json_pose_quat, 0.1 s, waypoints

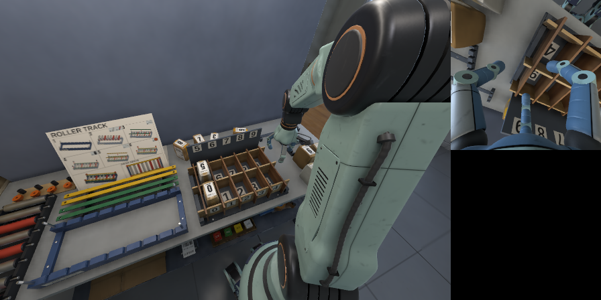R 304 -271 1026, -2 -7 -100, 22 97 -7, 79, tips 0 -48 147, 41 24 146, -41 24 146. Base. Head -30 47. Camera 41 170 1528, 58 -34 -74, -51 -86 0
{"arm": {"position": [0.304, -0.271, 1.026], "rotation": [0.007, -0.112, -0.993, 0.036], "gripper": 0.079, "thumb": [0.000, -0.048, 0.147], "index": [0.041, 0.024, 0.146], "middle": [-0.041, 0.024, 0.146]}, "base": [0.000, 0.000, 0.000], "head": [-0.531, 0.828]}

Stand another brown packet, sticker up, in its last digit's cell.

{"arm": {"position": [0.293, -0.347, 1.014], "rotation": [0.007, -0.136, -0.990, 0.028]}, "base": [0.000, 0.001, 0.000], "head": [-0.531, 0.826]}
